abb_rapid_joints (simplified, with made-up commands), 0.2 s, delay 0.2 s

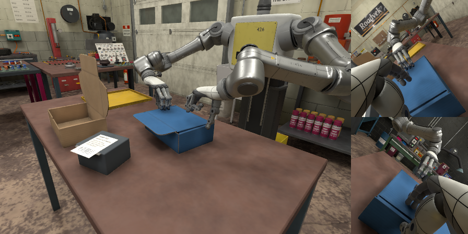R joints 40 49 -37 107 95 -56 -41, 613 -123 86, 10 30 -95, 9 95 31, 38, tips 15 27 133, 25 81 135, 7 81 135, -11 82 132. L joints 50 49 -41 97 108 -62 -53, 638 114 120, 5 -32 -95, 7 95 -31, 84, tips 10 -1 134, 26 -101 136, 7 -101 136, -11 -44 72. Torso joints 701. Base. Camera 1142 535 383, -63 -68 -38, -74 68 1
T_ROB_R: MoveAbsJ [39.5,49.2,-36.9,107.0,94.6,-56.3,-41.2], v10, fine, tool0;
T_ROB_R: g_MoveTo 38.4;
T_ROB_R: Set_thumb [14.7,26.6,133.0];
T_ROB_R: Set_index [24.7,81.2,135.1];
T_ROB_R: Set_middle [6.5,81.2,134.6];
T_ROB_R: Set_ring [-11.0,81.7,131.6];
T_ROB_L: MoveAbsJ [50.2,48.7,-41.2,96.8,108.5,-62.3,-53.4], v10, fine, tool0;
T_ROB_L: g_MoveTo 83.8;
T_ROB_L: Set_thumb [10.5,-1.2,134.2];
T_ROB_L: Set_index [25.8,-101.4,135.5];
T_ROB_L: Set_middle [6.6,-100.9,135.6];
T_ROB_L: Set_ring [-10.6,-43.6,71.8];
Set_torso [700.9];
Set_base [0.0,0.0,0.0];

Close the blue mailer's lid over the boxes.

T_ROB_R: MoveAbsJ [39.6,49.2,-37.1,106.9,94.4,-56.4,-41.2], v10, fine, tool0;
T_ROB_R: g_MoveTo 46.7;
T_ROB_R: Set_thumb [13.1,16.3,134.3];
T_ROB_R: Set_index [25.3,81.7,135.7];
T_ROB_R: Set_middle [6.5,80.5,135.3];
T_ROB_R: Set_ring [-11.0,82.0,131.6];
T_ROB_L: MoveAbsJ [45.1,51.4,-47.1,114.5,81.3,-42.4,-18.6], v400, fine, tool0;
T_ROB_L: g_MoveTo 89.0;
T_ROB_L: Set_thumb [9.9,1.0,134.1];
T_ROB_L: Set_index [25.7,-103.4,135.4];
T_ROB_L: Set_middle [6.6,-103.3,135.3];
T_ROB_L: Set_ring [-10.6,-43.5,71.4];
Set_base [-0.1,0.1,0.0];
